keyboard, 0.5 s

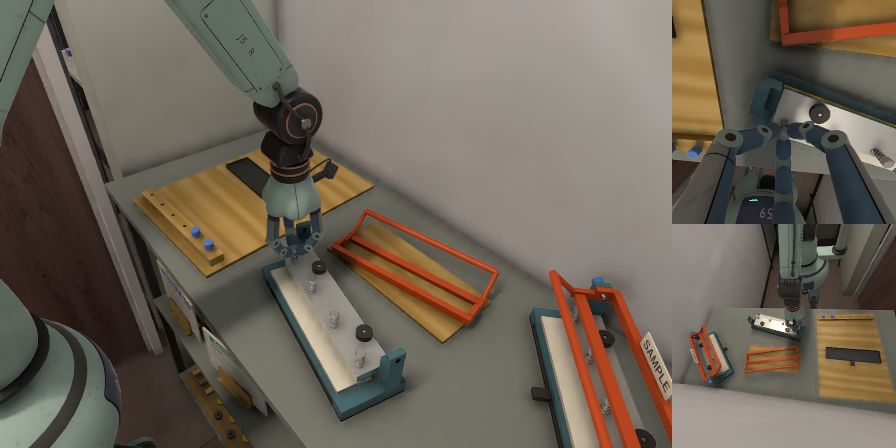R -60 522 582, 0 100 1, 29 1 -96, 9, tips 0 -13 146, 10 6 146, -11 6 146. Base. Camera 614, 2 63 78, 100 -3 0

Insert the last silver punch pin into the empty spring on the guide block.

> f5 x9
